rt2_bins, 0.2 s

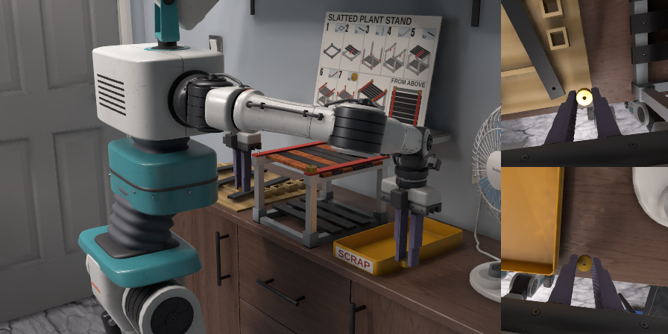R 431 -394 58, -1 0 -100, 6 -100 0, 24. L 377 215 70, 0 0 -100, 6 -100 0, 24. Base. Camera -528 -1361 642, 49 83 -27, 86 -51 -2

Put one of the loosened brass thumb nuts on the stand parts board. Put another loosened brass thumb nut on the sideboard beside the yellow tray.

0 128 128 110 128 128 128 224 128 128 114 128 128 128 225 128 128 128
